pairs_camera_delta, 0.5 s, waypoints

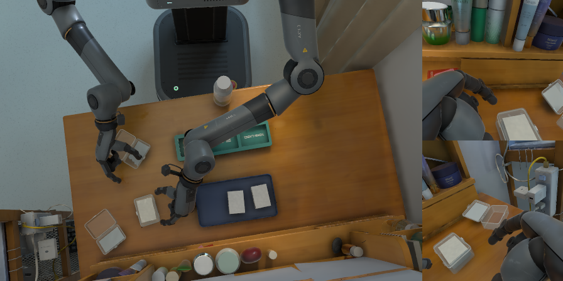R -248 77 1379, 58 58 58, -70 72 -2, 48, tips 17 2 124, 28 90 125, 6 44 75, -13 40 66. L -139 192 1366, -66 21 72, -28 -96 3, 46, tips 17 -4 124, 27 -89 125, 6 -44 75, -13 -40 67. Base. Camera 1449, 0 -16 -99

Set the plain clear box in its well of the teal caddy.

R: position x=+0 y=+0 z=+0 grip=+1 thumb thumb_x=+0 thumb_y=+0 thumb_z=+0 index index_x=+0 index_y=+0 index_z=+0 middle middle_x=+0 middle_y=+0 middle_z=+0 ring ring_x=+0 ring_y=+0 ring_z=+0 | L: position x=-17 y=-3 z=-4 rotation rx=-4.4 ry=-4.2 rz=-6.3 grip=+1 thumb thumb_x=-1 thumb_y=+0 thumb_z=+0 index index_x=+0 index_y=+1 index_z=+0 middle middle_x=+0 middle_y=+0 middle_z=-1 ring ring_x=+0 ring_y=+0 ring_z=+0 | base forward=+0 left=+0 turn_left=+0.0
